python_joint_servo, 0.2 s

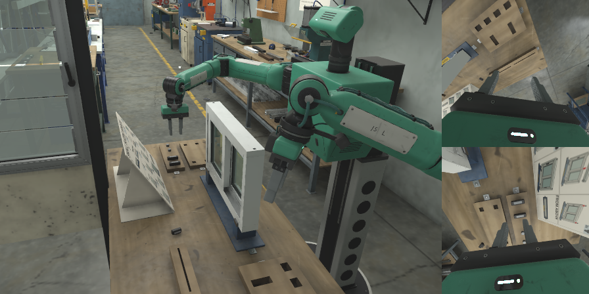R joints 91 60 -93 103 -90 87 -48, 575 -351 976, 0 0 -100, 100 1 0, 32. L joints 127 79 -102 110 97 -98 -10, 505 470 1185, 24 0 -97, 63 76 16, 72. Torso joints 643. Base. Camera 800 1012 1577, -27 -86 -44, -96 29 2
right.servo_j([1.581, 1.050, -1.628, 1.796, -1.578, 1.522, -0.832])
right.gripper.move(0.032)
left.servo_j([2.212, 1.377, -1.783, 1.911, 1.701, -1.713, -0.171])
left.gripper.move(0.072)
torso.move(0.643)
base.move(0.000, 0.000, 0.000)

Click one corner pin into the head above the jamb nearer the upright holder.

right.servo_j([1.537, 1.099, -1.664, 1.738, -1.611, 1.451, -0.935])
left.servo_j([2.211, 1.378, -1.784, 1.912, 1.700, -1.712, -0.171])
